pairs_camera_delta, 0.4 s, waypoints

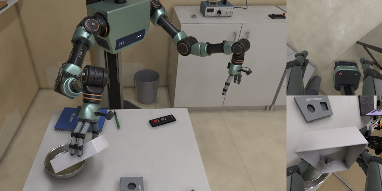R -187 171 811, -13 99 -2, -26 -6 -96, 97, tips 0 -59 146, 12 54 147, -12 56 147. L 480 -49 1370, 0 81 58, -68 43 -60, 126, tips 0 75 145, 12 -74 147, -12 -74 147. Camera 1488, 0 -81 -58

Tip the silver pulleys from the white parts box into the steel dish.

R: position x=-33 y=-4 z=-13 rotation rx=-8.7 ry=+15.3 rz=+1.6 grip=-14 thumb thumb_x=+0 thumb_y=+25 thumb_z=+0 index index_x=+0 index_y=-19 index_z=+0 middle middle_x=+0 middle_y=-20 middle_z=+0 | L: position x=+0 y=+0 z=+0 rotation rx=-0.1 ry=+0.0 rz=+0.0
